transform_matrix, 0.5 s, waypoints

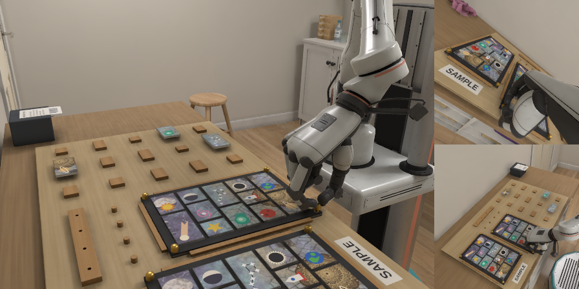R 445 312 31, 0 0 -100, 100 -4 0, 0, tips 25 53 155, 27 79 157, 9 64 89, -15 61 79, -31 59 72. Base. Camera 910 820 442, -41 -82 -39, -89 45 0
matrix: 0.036 0.999 0.004 0.445 0.999 -0.036 0.004 0.312 0.004 0.004 -1.000 0.031; gripper: 0.000; thumb: 0.025 0.053 0.155; index: 0.027 0.079 0.157; middle: 0.009 0.064 0.089; ring: -0.015 0.061 0.079; little: -0.031 0.059 0.072
base: 0.000 0.000 0.000

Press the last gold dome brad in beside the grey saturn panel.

matrix: 0.037 0.999 0.002 0.445 0.999 -0.037 0.002 0.314 0.002 0.002 -1.000 0.035; thumb: 0.027 0.064 0.149; index: 0.028 0.069 0.152; ring: -0.014 0.060 0.079; little: -0.030 0.059 0.073
